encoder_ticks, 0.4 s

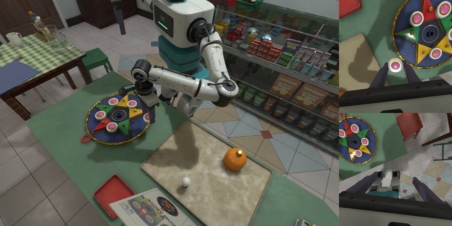R joints 121 39 -82 113 -56 104 -90, 332 -138 321, 0 0 -100, -17 -99 0, 128. L joints 63 67 -55 112 84 -103 48, 409 343 112, -1 0 -100, 13 -99 0, 51. Torso joints 354. Base. Camera 569 815 731, -32 -55 -77, -87 49 1
3430,2488,1113,3328,1412,3235,1019,128,2762,2809,1423,3320,3005,874,2598,51,354,0,0,2048

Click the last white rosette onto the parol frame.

3429,2489,1113,3331,1412,3233,1020,128,2815,2624,1359,3220,2942,864,2668,42,356,0,0,2048
